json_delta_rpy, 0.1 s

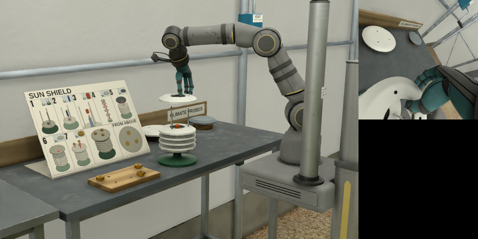R 443 162 1077, -12 13 -98, 25 -96 -16, 35, tips 13 16 104, 20 63 105, 6 63 105. Base. Camera -687 1349 1355, 68 -70 -22, -72 -70 0

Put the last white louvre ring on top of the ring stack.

{"arm": {"position": {"x": 0.1, "y": 0.3, "z": -1.2}, "grip": 0.24}}
